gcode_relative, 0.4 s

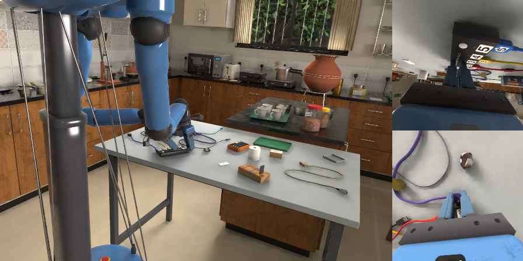R 497 21 27, 32 -7 -95, -21 -98 1, 19. L 403 38 40, 66 -14 -74, 21 98 0, 12. Base. Camera -474 -1009 556, 67 68 -30, 73 -68 6

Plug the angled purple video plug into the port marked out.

T1 G91 G1 X-6.7 Y0.9 Z-0.1 A0.1 B0.5 C0.0 S0.3
